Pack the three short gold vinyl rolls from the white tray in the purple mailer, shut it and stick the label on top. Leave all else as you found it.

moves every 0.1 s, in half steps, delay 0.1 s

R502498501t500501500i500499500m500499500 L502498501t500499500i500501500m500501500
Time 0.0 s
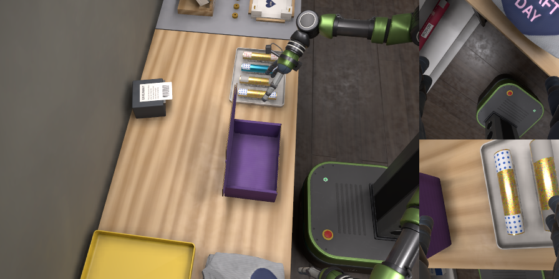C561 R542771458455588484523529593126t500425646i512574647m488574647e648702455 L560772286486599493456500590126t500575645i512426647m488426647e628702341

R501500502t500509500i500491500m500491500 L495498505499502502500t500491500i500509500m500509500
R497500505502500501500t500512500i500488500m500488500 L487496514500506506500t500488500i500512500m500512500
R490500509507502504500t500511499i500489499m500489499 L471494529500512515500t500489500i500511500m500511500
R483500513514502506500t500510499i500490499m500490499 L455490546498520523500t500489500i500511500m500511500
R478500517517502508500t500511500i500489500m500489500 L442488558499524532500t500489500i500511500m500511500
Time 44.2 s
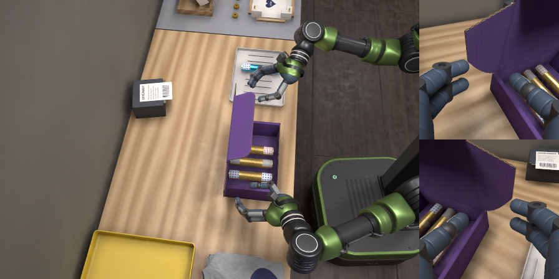C561 R529752438417544467463500593047t500468645i512532647m488531647e654739462 L517752349429544555562500579045t500531645i512469647m488469647e625733338

hold
R488496502500500498500 L490494503498500498500
R474492504501498496500 L477490506497502496500
R449484508502496490500 L455484509493502493500
R432480508506494487500 L439480513490502489500
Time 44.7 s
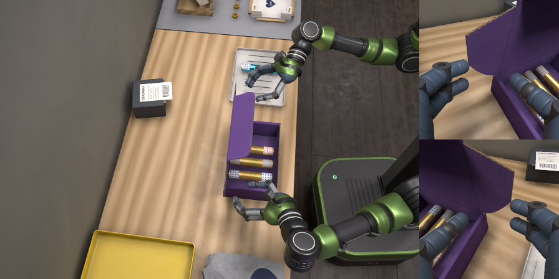C561 R527751438418545466462500593047t500468645i512532647m488531647e652739462 L514751350430545555562500578045t500531645i512469647m488469647e623732338

R425478501506494485500 L437478524490500487500
R433480488506496487500 L445480535492500489500
R453486467503500491500 L467486547495496493500
R472492452501506496500 L488490554497492496500
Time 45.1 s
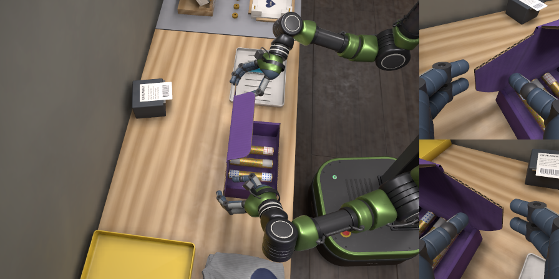C561 R514748437423553465459500591047t500468645i512532647m488531647e636737464 L504748354434553553562500578045t500531645i512469647m488469647e613728337

R493498456496520499500 L505496546502480498500
R505500469494532501500 L513500530506470499500
R512502484490540501500 L517502516510460499500
R514502488490542500500 L518502509512456498500
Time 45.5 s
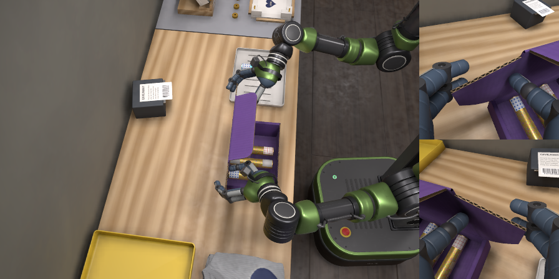C561 R512748431420554474471502596047t500468645i512532647m488532647e635737462 L503748361429554545552498585046t500532645i512469647m488469647e616730341

R513502490488544500500 L515504508512454498500
R513504490488546500500 L515504508512456496500m500502500
R513504490488546500500m500498500 L513504508512456496500
R513504490488546502500m500497500 L516504510512454498500m500503500
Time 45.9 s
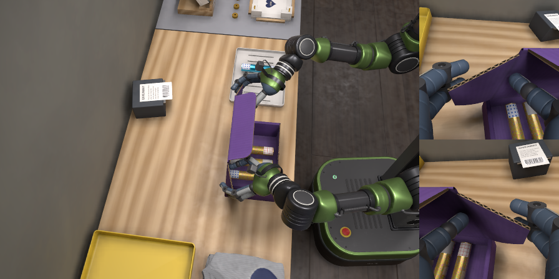C561 R514749430415553492497509600048t500468645i512532647m488533647e644739461 L506748362420553528528491596046t500531645i512469647m488467647e627735346

R512506484486546502500 L516506514514454500500
R511506480486544504500t500500501m500496500 L517506520514454500500t500501501m500504500
R511506476484544504500 L516506524516456502500
R510504472485542506500 L516506526516456502500m500505500
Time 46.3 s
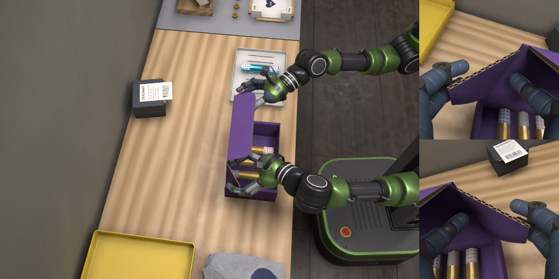C561 R516750427415552511523516596047t500468645i512532647m488533647e649739461 L508749363415552510502484599047t500532646i512469647m488467647e638737349

R509504468487538506500m500495499 L516506528514462502500
R509504466489530506500t500502499i500498499m500497499 L519504530512472502500t500498500i500501500m500503500
R509502466492516503500t500501499m500495499 L517502530t500499499m500504499
R508502471498502502500t500503500i500496500m500499500 L516504528502498502500t500496499i500503500m500502499
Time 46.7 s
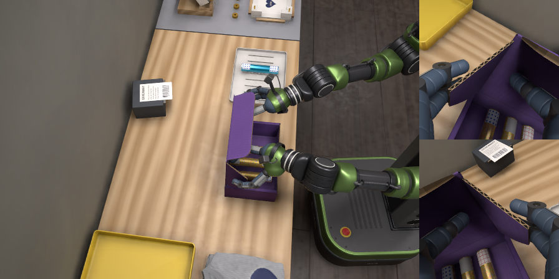C561 R518750423418551525542524588046t500469646i512531647m488533647e649739460 L511750367414551497482476595046t500532646i512470647m488468647e646739352

R505502481504492501500t500504499i500497499m500496499 L509502519496508503500t500495499m500505499
R503500493506488501500t500510498i500493499m500491499 L505502509494512503500t500491498i500506499m500509499
R500500502508486499500t500515495i500490497m500486497 L502500502492514503500t500486496i500510497m500513497
R499498504508486499500t500512496i500491498m500486497 L500498498492514503500t500488496i500510497m500513497
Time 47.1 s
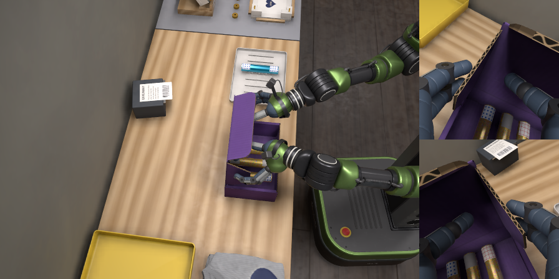C561 R518750420416550523538523590035t500476644i512525646m488531646e649739460 L512750370413550499485477596035t500524644i512474646m488470647e648739352

R499498504508484501500t500508497i500493498m500488497 L497498496492516503500t500491497i500508498m500512497
R501498504508484501500t500502500i500498500m500493499 L499498496492516501500t500497499i500503499m500508498
R503498504508484501500t500501500i500498500m500494499 L500498498492516501500t500498500i500502500
R501498506508486501500t500499500i500500501m500496499 L502496498492514501500t500501500i500499500m500504499
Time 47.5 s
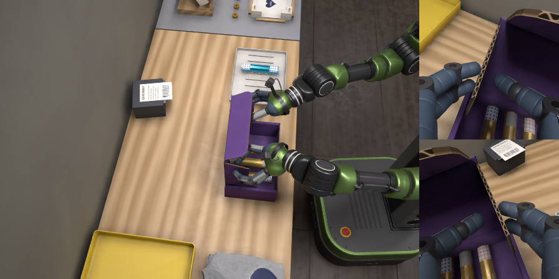C561 R518751420415549517530518594018t500486641i512518644m488523645e649739460 L511751370413549504495482598017t500514641i512482644m488478645e647739351

R501498506506486501500t500501500i500499500m500495499 L500496498492514503500t500499500i500501500m500505499
R501498504508486501500t500499501i500500499m500497499 L499498496492514503500t500501500i500499500m500503499
R503498504509482505500t500501500i500499499m500495499 L499500496493518507500t500499500i500501500m500504499
R505500503511476508500t500499500i500501500m500497499 L502500498491522509500t500501500i500499500m500503499
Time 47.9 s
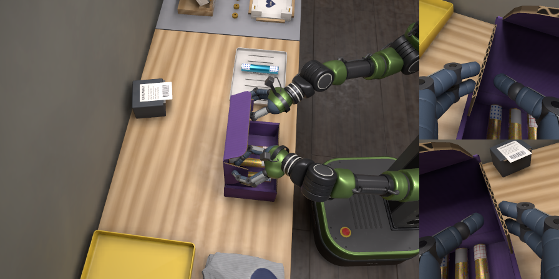C561 R518750421413548512521514597018t500485641i512518644m488523645e650739461 L511750369413548509503486599017t500514641i512482644m488479645e645738351

R507502503512472512500t500501499i500499500m500496499 L506502497490528516500t500499500i500501500m500504499
R507504503515468516500t500499500i500499500m500498499 L506502497489534518500t500501500i500501500m500503499
R507504503515466518500t500501500m500496499 L508504497489536520500t500499499m500504499
R509504503515464518500t500499501i500499500m500498500 L508506497491536520500t500501500m500502499
